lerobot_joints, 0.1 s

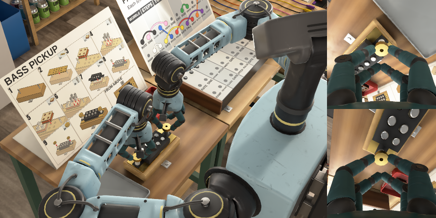R joints 88 36 -93 115 -96 89 -128, 403 -92 75, 3 -5 -100, 89 46 0, 20, tips 19 -18 131, 19 18 131, -19 6 127, -19 -6 127. L joints 75 33 -81 115 -105 91 128, 406 48 76, 9 -8 -99, 68 73 0, 19, tips 19 18 130, 19 -17 131, -19 -7 127, -19 5 126. Torso joints 638. Base. Camera -73 584 1016, 40 -55 -73, -80 -60 1
{"right_j1.pos": 87.8, "right_j2.pos": 35.8, "right_j3.pos": -93.4, "right_j4.pos": 114.9, "right_j5.pos": -95.9, "right_j6.pos": 89.0, "right_j7.pos": -128.4, "right_grip.pos": 17, "right_thumb_x.pos": 18.5, "right_thumb_y.pos": -18.2, "right_thumb_z.pos": 130.9, "right_index_x.pos": 18.6, "right_index_y.pos": 17.5, "right_index_z.pos": 130.9, "right_middle_x.pos": -18.6, "right_middle_y.pos": 5.5, "right_middle_z.pos": 126.9, "right_ring_x.pos": -18.6, "right_ring_y.pos": -6.4, "right_ring_z.pos": 126.7, "left_j1.pos": 75.2, "left_j2.pos": 32.7, "left_j3.pos": -80.8, "left_j4.pos": 115.3, "left_j5.pos": -105.2, "left_j6.pos": 90.7, "left_j7.pos": 127.6, "left_grip.pos": 17, "left_thumb_x.pos": 18.6, "left_thumb_y.pos": 17.7, "left_thumb_z.pos": 130.3, "left_index_x.pos": 18.6, "left_index_y.pos": -17.4, "left_index_z.pos": 130.7, "left_middle_x.pos": -18.6, "left_middle_y.pos": -7.2, "left_middle_z.pos": 126.8, "left_ring_x.pos": -18.6, "left_ring_y.pos": 4.8, "left_ring_z.pos": 126.4, "t1.pos": 638.4, "forward.pos": 0.0, "left.pos": 0.0, "turn_left.pos": 0.0}

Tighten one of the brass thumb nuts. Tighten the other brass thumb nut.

{"right_j1.pos": 87.5, "right_j2.pos": 36.3, "right_j3.pos": -92.8, "right_j4.pos": 115.6, "right_j5.pos": -93.7, "right_j6.pos": 89.9, "right_j7.pos": -91.3, "right_grip.pos": 4, "right_thumb_x.pos": 18.6, "right_thumb_y.pos": -5.0, "right_thumb_z.pos": 126.6, "right_index_x.pos": 18.6, "right_index_y.pos": -1.4, "right_index_z.pos": 123.2, "right_middle_x.pos": -18.6, "right_middle_y.pos": -1.1, "right_middle_z.pos": 123.1, "right_ring_x.pos": -18.6, "right_ring_y.pos": 0.0, "right_ring_z.pos": 123.9, "left_j1.pos": 76.1, "left_j2.pos": 33.9, "left_j3.pos": -81.3, "left_j4.pos": 114.9, "left_j5.pos": -100.3, "left_j6.pos": 87.7, "left_j7.pos": 89.0, "left_grip.pos": 4, "left_thumb_x.pos": 18.5, "left_thumb_y.pos": 5.6, "left_thumb_z.pos": 125.8, "left_index_x.pos": 18.6, "left_index_y.pos": 2.6, "left_index_z.pos": 122.7, "left_middle_x.pos": -18.6, "left_middle_y.pos": 0.3, "left_middle_z.pos": 124.1, "left_ring_x.pos": -18.6, "left_ring_y.pos": -2.4, "left_ring_z.pos": 123.1, "t1.pos": 637.5, "forward.pos": 0.0, "left.pos": 0.1, "turn_left.pos": 0.0}
